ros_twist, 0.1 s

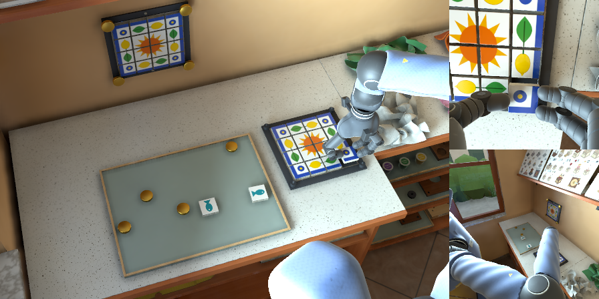R 668 -404 39, 0 0 -100, -1 -100 0, 36, tips 0 -31 159, 15 27 160, -15 27 161. Base. Camera -117 233 1358, 55 -19 -81, -31 -95 1

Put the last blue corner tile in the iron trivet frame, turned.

twist: {linear: {x: 0.008, y: -0.007, z: -0.051}, angular: {x: 0.08, y: -0.05, z: 0.09}}
gripper: {position: 0.021}
thumb: {thumb_x: 0.000, thumb_y: 0.000, thumb_z: 0.000}
index: {index_x: 0.000, index_y: 0.000, index_z: 0.000}
middle: {middle_x: 0.000, middle_y: 0.000, middle_z: 0.000}
cmd_vel: {linear: {x: 0.000, y: 0.000}, angular: {z: 0.00}}
